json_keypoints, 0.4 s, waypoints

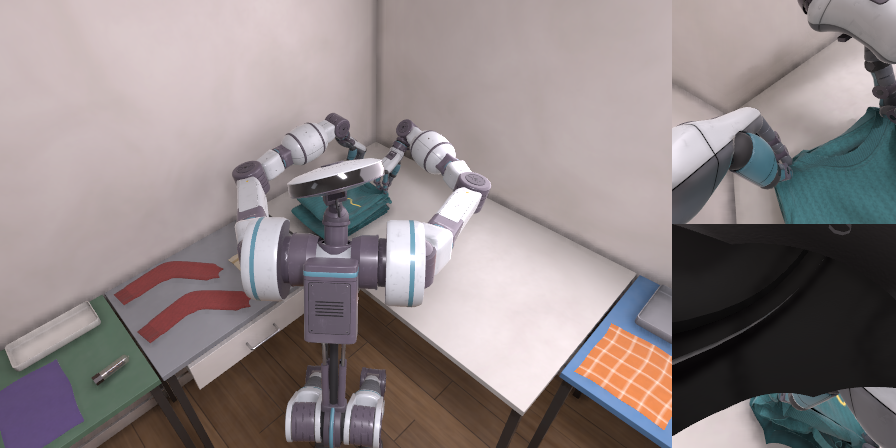R 767 -134 106, -16 14 -98, -72 66 21, 0, tips 17 54 152, 31 66 156, 6 63 154. L 906 13 104, -16 15 -98, -72 65 22, 0, tips 21 -49 154, 29 -67 155, 6 -63 154. Base. Camera -788 -133 1292, 74 10 -66, 9 -99 -5
{"right": {"points": [786.0, -149.8, 223.3, 773.9, -140.1, 103.8, 759.5, -126.9, 108.0], "thumb": [17.0, 53.7, 152.5], "index": [30.7, 66.0, 155.8], "middle": [5.6, 62.6, 154.3]}, "left": {"points": [925.4, -5.3, 220.7, 898.9, 19.4, 105.9, 913.3, 6.3, 101.5], "thumb": [21.1, -48.8, 153.6], "index": [28.7, -67.2, 155.0], "middle": [6.0, -62.9, 154.1]}, "base": [0.0, 0.0, 0.000]}

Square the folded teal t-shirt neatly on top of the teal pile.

{"right": {"points": [792.3, -156.2, 222.7, 779.0, -146.1, 103.4, 764.3, -132.6, 108.0], "thumb": [24.9, 78.0, 142.3], "index": [28.6, 44.4, 146.4], "middle": [6.9, 53.4, 149.5]}, "left": {"points": [933.0, -12.2, 220.7, 905.5, 14.1, 106.4, 920.0, 1.1, 101.7], "thumb": [24.6, -76.9, 141.9], "index": [28.7, -48.3, 147.2], "middle": [6.7, -55.1, 149.9]}}
